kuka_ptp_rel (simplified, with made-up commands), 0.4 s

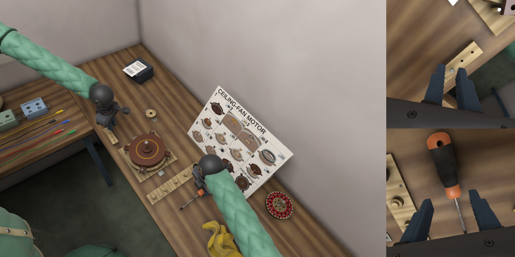R joints 68 32 -96 103 -113 78 74, 679 -35 884, 0 0 -100, 1 -100 0, 52. L joints 74 77 -109 124 -115 65 -2, 513 430 906, 0 1 -100, -83 -56 -1, 17. Torso joints 847. Base. Camera 370 -218 1801, 41 40 -82, 79 -60 10

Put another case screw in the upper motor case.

R: PTP_REL {A1 -0.01, A2 0.00, A3 0.00, A4 -0.06, A5 0.02, A6 -0.03, A7 -0.05}
L: PTP_REL {A1 -4.47, A2 0.08, A3 -0.58, A4 -2.19, A5 -2.98, A6 -4.68, A7 9.05}
